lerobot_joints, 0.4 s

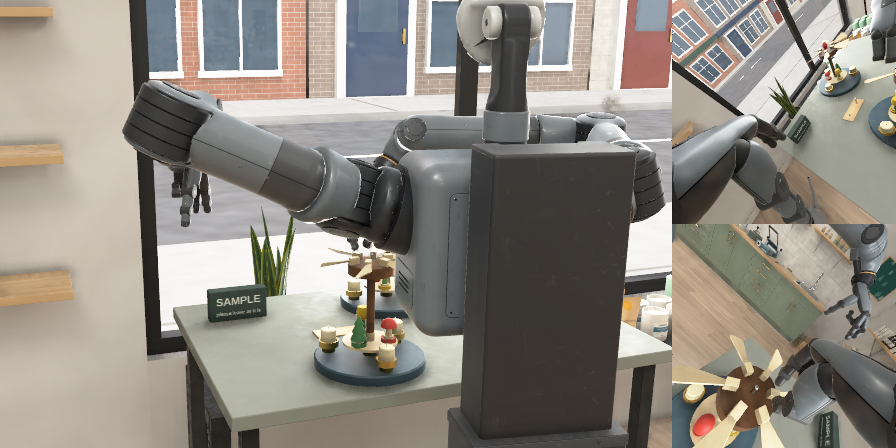R joints 88 41 -72 104 117 -54 -34, 458 126 244, -1 7 -100, -31 95 7, 5, tips 17 31 123, 25 60 125, 6 44 74, -13 40 67. L joints 68 130 -67 125 118 -47 -4, 457 439 312, 0 -1 -100, -96 27 0, 96, tips 17 10 123, 29 -103 124, 6 -103 124, -13 -40 66. Torso joints 675. Base. Camera -1096 447 670, 96 -17 -24, -17 -98 1
{"right_j1.pos": 88.4, "right_j2.pos": 41.2, "right_j3.pos": -71.6, "right_j4.pos": 104.1, "right_j5.pos": 116.7, "right_j6.pos": -54.4, "right_j7.pos": -34.0, "right_grip.pos": 5, "right_thumb_x.pos": 16.9, "right_thumb_y.pos": 30.5, "right_thumb_z.pos": 123.3, "right_index_x.pos": 24.7, "right_index_y.pos": 60.0, "right_index_z.pos": 125.2, "right_middle_x.pos": 5.6, "right_middle_y.pos": 44.1, "right_middle_z.pos": 74.5, "right_ring_x.pos": -13.1, "right_ring_y.pos": 40.5, "right_ring_z.pos": 66.6, "left_j1.pos": 68.4, "left_j2.pos": 130.4, "left_j3.pos": -67.1, "left_j4.pos": 125.5, "left_j5.pos": 118.3, "left_j6.pos": -46.8, "left_j7.pos": -4.3, "left_grip.pos": 100, "left_thumb_x.pos": 17.0, "left_thumb_y.pos": 10.1, "left_thumb_z.pos": 122.7, "left_index_x.pos": 28.8, "left_index_y.pos": -103.3, "left_index_z.pos": 124.4, "left_middle_x.pos": 5.6, "left_middle_y.pos": -103.1, "left_middle_z.pos": 124.4, "left_ring_x.pos": -13.1, "left_ring_y.pos": -40.2, "left_ring_z.pos": 66.3, "t1.pos": 675.3, "forward.pos": 0.0, "left.pos": 0.0, "turn_left.pos": 0.0}

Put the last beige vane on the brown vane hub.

{"right_j1.pos": 88.4, "right_j2.pos": 41.2, "right_j3.pos": -71.6, "right_j4.pos": 104.1, "right_j5.pos": 116.7, "right_j6.pos": -54.4, "right_j7.pos": -34.0, "right_grip.pos": 0, "right_thumb_x.pos": 17.0, "right_thumb_y.pos": 36.8, "right_thumb_z.pos": 123.4, "right_index_x.pos": 24.4, "right_index_y.pos": 50.5, "right_index_z.pos": 124.4, "right_middle_x.pos": 5.6, "right_middle_y.pos": 44.1, "right_middle_z.pos": 74.6, "right_ring_x.pos": -13.3, "right_ring_y.pos": 40.5, "right_ring_z.pos": 66.3, "left_j1.pos": 68.4, "left_j2.pos": 130.5, "left_j3.pos": -67.1, "left_j4.pos": 125.5, "left_j5.pos": 118.3, "left_j6.pos": -46.8, "left_j7.pos": -4.4, "left_grip.pos": 100, "left_thumb_x.pos": 17.0, "left_thumb_y.pos": 10.2, "left_thumb_z.pos": 123.2, "left_index_x.pos": 29.2, "left_index_y.pos": -103.3, "left_index_z.pos": 124.4, "left_middle_x.pos": 5.6, "left_middle_y.pos": -103.3, "left_middle_z.pos": 124.4, "left_ring_x.pos": -13.4, "left_ring_y.pos": -41.0, "left_ring_z.pos": 65.5, "t1.pos": 675.3, "forward.pos": 0.0, "left.pos": 0.0, "turn_left.pos": 0.0}
